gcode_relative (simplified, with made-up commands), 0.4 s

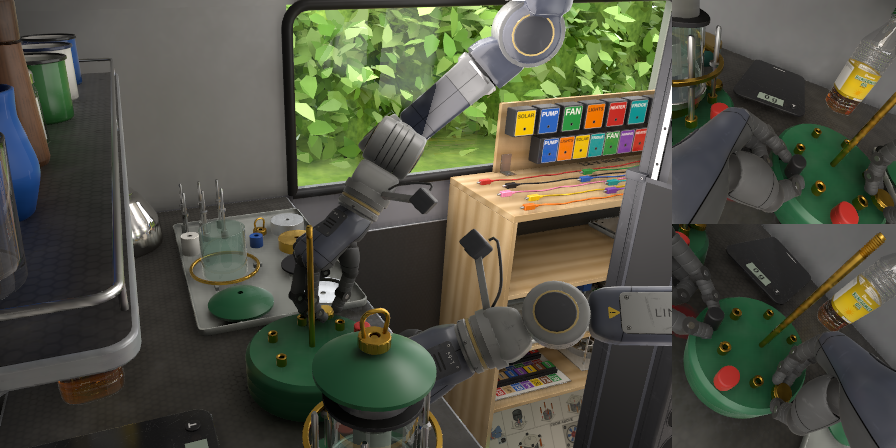R 521 -93 73, 1 0 -100, 100 3 1, 15, tips 13 33 124, 23 61 124, 8 66 126, -10 41 57, -21 41 52. L 549 26 64, 22 -81 -55, -97 -25 -1, 8, tips 19 -29 124, 17 -61 124, 6 -44 73, -10 -40 64, -21 -39 58. Base. Camera 859 523 503, -45 -80 -40, -87 50 0

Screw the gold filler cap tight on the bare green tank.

T1 G91 G1 X1.5 Y1.2 Z-0.2 A0.1 B-0.3 C-42.8 S0.4
T1 M100 (thumb) -2.0 -1.0 0.8
T1 M100 (index) -0.2 1.7 0.5
T1 M100 (middle) 0.0 -2.1 -0.8
T1 M100 (ring) -1.1 2.1 -0.9
T1 M100 (little) -0.3 0.8 -1.1
T2 G91 G1 X0.4 Y0.2 Z-0.2 A0.0 B0.0 C0.0 S9.8
